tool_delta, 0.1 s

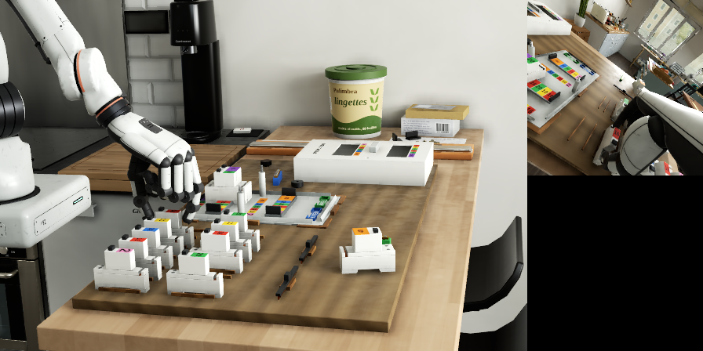R -193 462 1537, 0 100 1, 97 0 -25, 34, tips 21 28 176, 21 105 178, 9 61 105, -14 57 94, -31 55 85. Base. Camera 544, -1 25 97, 100 4 0

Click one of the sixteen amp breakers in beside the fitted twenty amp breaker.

R500500499500500500498t500502500i500497500m500500500r500500499l500500500
